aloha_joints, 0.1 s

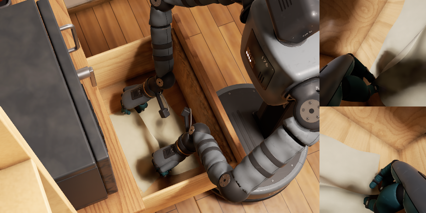R joints 50 36 -116 86 0 -55 121, 397 -177 437, 1 0 -100, 98 -22 1, 10, tips 15 29 124, 15 65 125, 6 44 71, -10 41 62, -22 40 56. L joints 56 17 -121 90 9 -72 98, 379 56 473, 5 25 -97, -98 20 0, 0, tips 14 -43 124, 16 -56 127, 6 -45 63, -10 -43 56, -22 -42 51. Torso joints 536. Camera 580 446 2126, -15 -33 -93, -93 38 1
[0.985, 0.289, -2.120, 1.574, 0.155, -1.248, 1.718, 0.00, 0.014, -0.043, 0.124, 0.016, -0.056, 0.127, 0.006, -0.045, 0.063, -0.010, -0.043, 0.056, -0.022, -0.042, 0.051, 0.874, 0.627, -2.018, 1.493, 0.001, -0.960, 2.106, 0.11, 0.015, 0.029, 0.124, 0.015, 0.065, 0.125, 0.006, 0.044, 0.071, -0.010, 0.041, 0.062, -0.022, 0.040, 0.056, 0.536]

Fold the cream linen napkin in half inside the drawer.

[0.985, 0.289, -2.120, 1.574, 0.155, -1.249, 1.718, 0.00, 0.022, -0.084, 0.097, 0.026, -0.009, 0.095, 0.006, -0.045, 0.063, -0.010, -0.043, 0.056, -0.021, -0.041, 0.051, 0.879, 0.625, -2.015, 1.481, 0.016, -0.943, 2.097, 0.20, 0.015, 0.022, 0.124, 0.015, 0.072, 0.125, 0.006, 0.044, 0.073, -0.010, 0.041, 0.064, -0.022, 0.040, 0.058, 0.536]
